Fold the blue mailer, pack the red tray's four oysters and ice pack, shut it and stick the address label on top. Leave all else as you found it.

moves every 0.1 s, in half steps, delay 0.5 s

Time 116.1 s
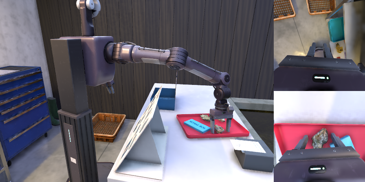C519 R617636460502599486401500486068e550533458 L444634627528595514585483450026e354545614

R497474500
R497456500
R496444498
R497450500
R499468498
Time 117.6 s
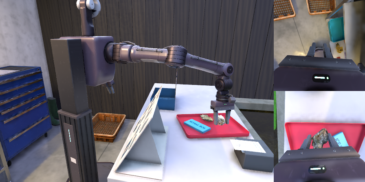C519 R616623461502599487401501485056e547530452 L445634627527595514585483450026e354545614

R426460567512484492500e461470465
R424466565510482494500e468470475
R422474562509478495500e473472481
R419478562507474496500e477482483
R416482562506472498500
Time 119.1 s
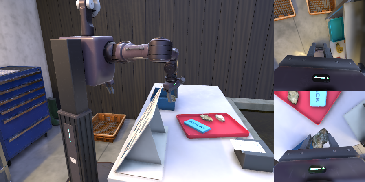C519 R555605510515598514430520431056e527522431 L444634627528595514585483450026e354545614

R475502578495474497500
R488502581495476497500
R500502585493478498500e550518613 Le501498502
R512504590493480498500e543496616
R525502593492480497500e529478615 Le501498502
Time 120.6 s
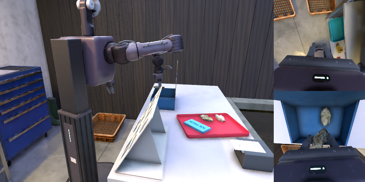C519 R549608580513599504491505400056e554517508 L444634627528595514585483450026e353546614

R502568506500498500500
R499570498
R499564496
R499552496
R499536498
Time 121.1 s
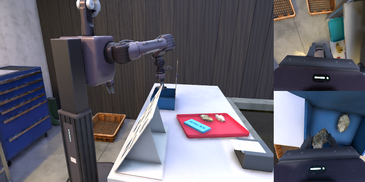C519 R555618595514599500501500400056e548521526 L444634627528595514585482450026e353545614

R497522497
R497512497
R500508497500500500511
hold
hold
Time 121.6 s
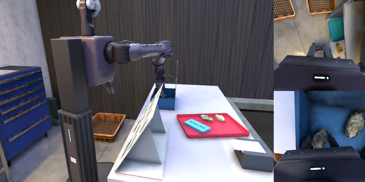C519 R555634595514599500502500400056e546529530 L444634627528595514585483450026e353545614

hold
hold
hold
hold
hold
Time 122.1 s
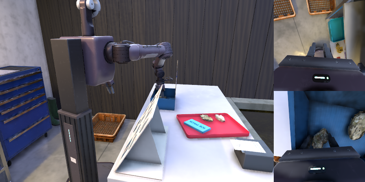C519 R555636595514599500502500400056e546531530 L444634627528595514585482450026e353545614

hold
hold
R500498494
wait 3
R499482498
R499460498
R496434498
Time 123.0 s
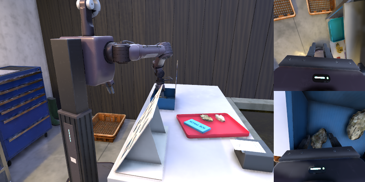C519 R555636595514599500502500400067e546531530 L444634627528595514585482450026e353545614

R493416495
R493412492502502499500
R493420482503504500509
R487438461504510502500e514462458
R483460438505516503500e520468440
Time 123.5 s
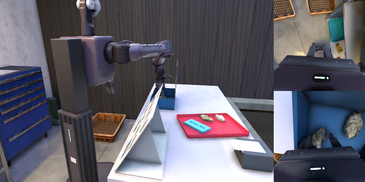C519 R555628595514599500502500400067e547527528 L444634627528595514585482450026e353545614

R478482416510522505500e526486420
R476494402511526506500
R475500398512526505500
R473500399512526505500
R472500397512526505500
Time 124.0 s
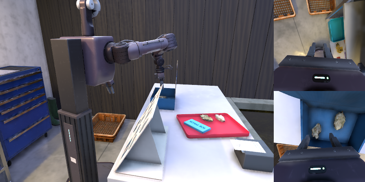C519 R552610587513599503495504400076e552516516 L444634627528595513585482450026e353546614

R472500397511526504500
R473502399510526505500
R476502399511526506500
R486502401510524505500
R494504405510522505500
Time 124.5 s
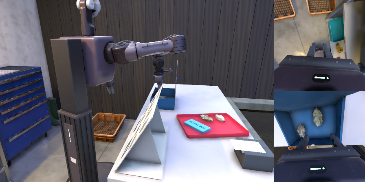C519 R545609560510599512470515406076e557521483 L444634627528595514585482450026e353546614

R505508411507518505500
R517510416502514506500e423514408
R531512420501512507500e428494430
R544514425500508506500e440482446
R557516432500504506500e460478469
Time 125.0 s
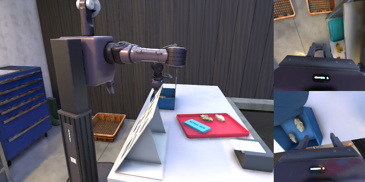C519 R541610533509597520448522417076e544533447 L444634627528595514585483450026e354546614

R567520434498500507500e480482486
R575522437495498507500e501492502
R582522442492498507500e519496513
R586520449492500507500e530498522
R587516457494502505500
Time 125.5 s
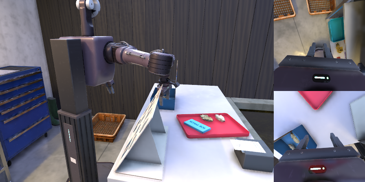C519 R551614512506598521439520423076e525533429 L444634627528595514585483450026e354546614

R587510469493508504500
R589506478489516502500
R593502491487522501500
R596496504489528499500
R597494511489532499500
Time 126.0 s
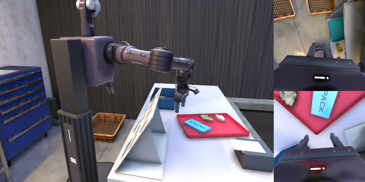C519 R574620497499599516439512422076e529531432 L444634627528595514585483450026e354546614

R593492512487532498500
R573492511489526499500
R546494508493518498500e528498560
R523496502e516496531
R504496499499502498500e508498512
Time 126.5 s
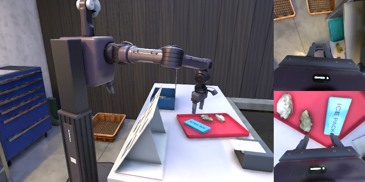C519 R601620496499600506423503436076e545531449 L444634627528595514585483450026e354546614

Re505502506
hold
hold
hold
hold
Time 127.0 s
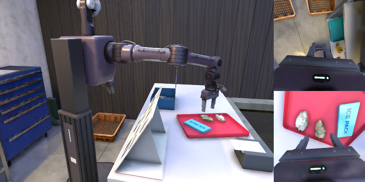C519 R612620497499600500415500448076e552530461 L444634627528595514585483450026e354545614

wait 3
R496508498
R494522500499502498500
R493540501
R493552501500502500500
R494554500
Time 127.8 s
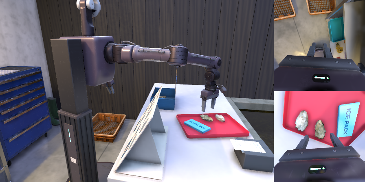C519 R612619498500600500415500447076e552531461 L444634627528595514585483450026e353546614

R494548500502502499500
R496532498
R496518498
R497506500500500500500
hold
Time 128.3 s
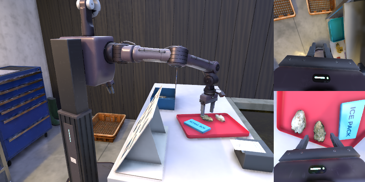C519 R612630498500600499414499449076e553532464 L444634627528595514585483450026e354546614

hold
R499498498500500500460
R499498498500500500460
R496498498500500500460
hold
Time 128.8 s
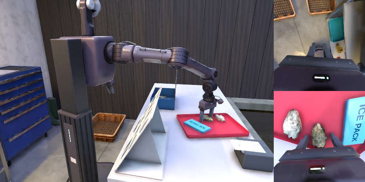C519 R611637498500600500414500449076e553534465 L444634627528595514585483450026e353546614

R497496500
R497496500500500500460
R497496500500500500460
R497498500500500500490
R497496500500500500490
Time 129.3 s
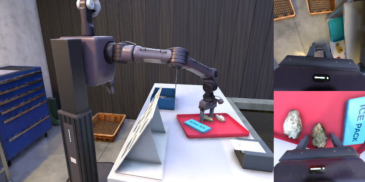C519 R611637498500600500414500449071e553534465 L444634627528595514585483450026e353546614

R499486498500500500490
R499472498
R497456500
R496444501
R496452498
R497466500
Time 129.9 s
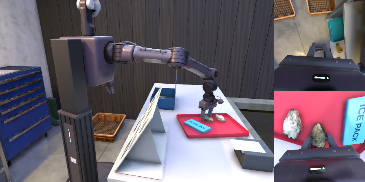C519 R611636498499600500414499449052e553533465 L444634627528595514585483450026e353546614

R499482498
hold
R497498500
hold
R495496497500500497500
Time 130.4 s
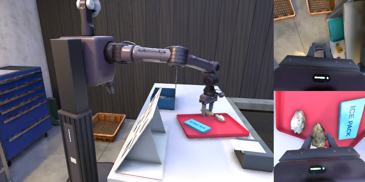C519 R611625498499600500414500449052e552531462 L444634627528595514585483450026e353546614

R485488489502498496500
R472478477503496495500
R453464461503492492500
R438454453505488488500e436506405 Le504500502
R426458464506488489500e430508410
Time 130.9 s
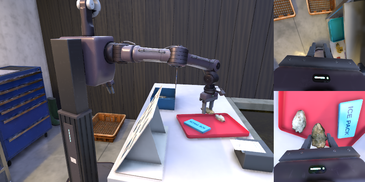C519 R611624498500600500414500449052e551531461 L444634627528595514585483450026e353546614

R417470484508486493500e440490433 Le504502502
R414482508507484499500e454470456 Le504502502
R410492533508484503500e467472471
R405500546510484505500
R403502550510482505500
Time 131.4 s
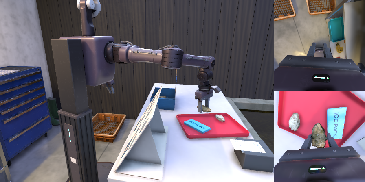C519 R598615488509600505418510443052e537531439 L444634627528595514585483450026e354545614

R401504551508482506500
R401504551508484506500
R401504551511484506500e493508498
R404504551511482506500e496508495
R407502551508482506500e508506503
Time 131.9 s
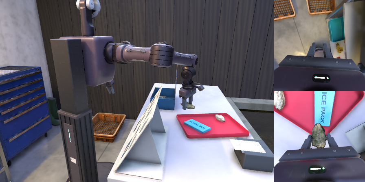C519 R574613497506599513428513432052e527526430 L444634627528595514585483450026e354546614

R414502553507482505500e522506516
R429500559504482505500e540508531
R444496564501482502500
R462494570497482500500
R478492575493480498500
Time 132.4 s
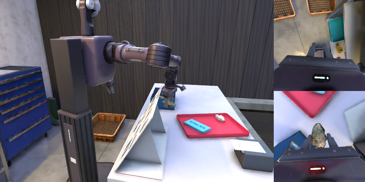C519 R547615511498598521439516422052e526527429 L444634627528595514585483450026e354546614

R497490582490480495500
R514488586486480493500
R526484588485480492500e565502639
R530484590484480490500e548492641
R528494579485480492500e530484630 Le501500502
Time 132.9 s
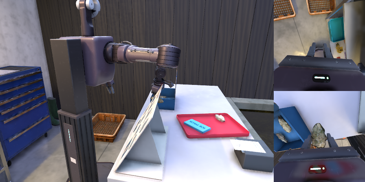C519 R534614529493598519454514412052e542529444 L444634627528595514585483450026e354546614

R524508564488484492500e515480609 Le501502502
R517528544492490494500e506480580
R510548523496494495500e502494551
R505564509e500510534
R500570500
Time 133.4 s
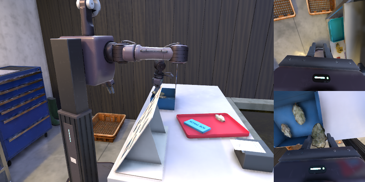C519 R541612553497600504472503404052e557529480 L444634627528595514585483450026e354545614

R497566497
R497554497
R499536498
R499524498
R499514498
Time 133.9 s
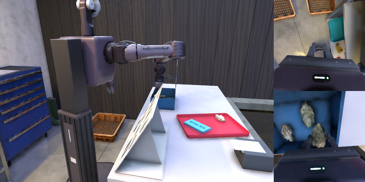C519 R544626560500600500477500403052e557528494 L444634627528595514585482450026e354545614

R499508498500500500511
R499502498
hold
hold
hold
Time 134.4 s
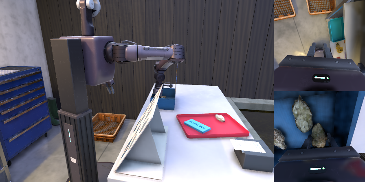C519 R543636560500600500477500403052e557533496 L444634627528595514585483450026e354545614

hold
hold
hold
hold
hold
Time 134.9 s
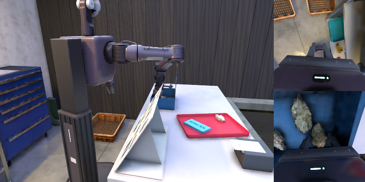C519 R543636560500600500477500403063e557533496 L444634627528595514585483450026e354545614

hold
R502500499
hold
R499498498
hold
R499496498
R499482498
R497462500
R494436500
R495418497
R493412495500498500500e499462487
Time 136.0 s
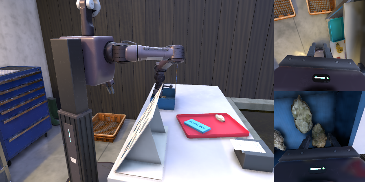C519 R544636560500600500477500403063e557533496 L444634627528595514585483450026e354545614

R492418491502494499513e498454486
R493436480503488497500e496458477
R492456467503482495500e497474463
R489474454506476492500e495492446
R488488447508470491500e493510434
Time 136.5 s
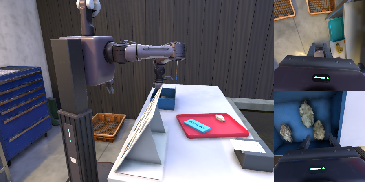C519 R543619560500600500478500402063e557526492 L444634627528595514585483450026e354545614

R487494442509466489500
R486496444511466491500
R487496442509468492500
R491494441508468491500
R498494443511468491500
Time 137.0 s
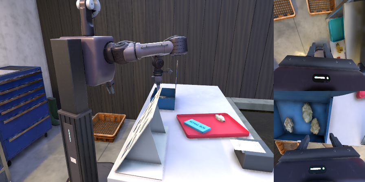C519 R541608550506600506497506400076e556522478 L444634627528595513585483450026e354545614

R508494445512468492500
R519494446512468495500e421532402
R529492445510468496500e416510409
R541492443511470498500e413492421
R552490447513470499500e424486439
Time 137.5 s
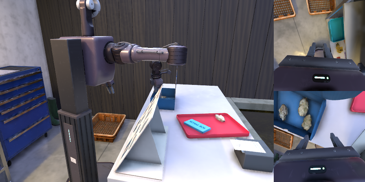C519 R538607535511598518529515406076e546532451 L444634627528595514585483450026e354545614

R565488449514470501500
R575488449514470501500
R580490449515470503500
R582490448514470504500
R584492451511470501500e532474515
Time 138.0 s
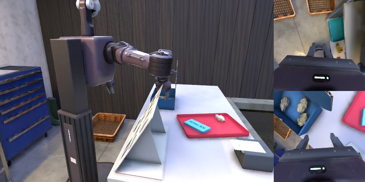C519 R548605520506594532555524420076e523535428 L444634627528595514585483450026e354545614

R585496455511470498500
R587502459512472495500
R588508461509472492500
R589514465508474488500
R592520468507474483500
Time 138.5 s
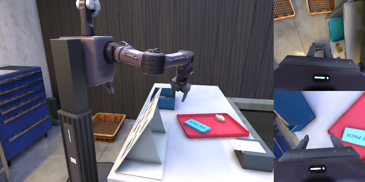C519 R571602506492589544574535443076e521531426 L444634627528595514585483450026e354545614

R593526473506476479500
R594532477504476478500
R595536478505476475500
R595540481505476472500
R589540481503480473500e555538606
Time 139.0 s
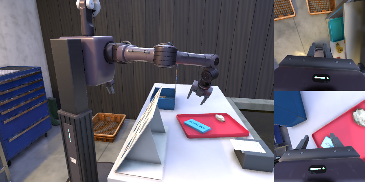C519 R596606496487586550589532468076e536527437 L444634627528595514585483450026e354545614

R586536483502482475500e544540612
R575520488502484477500
R553512491501486483500
R526508493501492489500
R506504495
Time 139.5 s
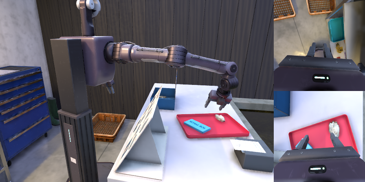C519 R621617491494585552599513490076e551533461 L444634627528595514585483450026e354545614

R499498496
hold
hold
hold
hold
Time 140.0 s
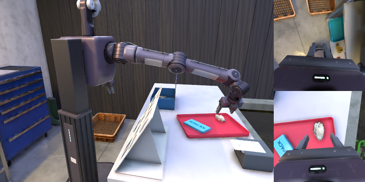C519 R634621489499585553600500501076e555541475 L444634627528595514585483450026e353545614

R493496501
hold
hold
hold
R495506504
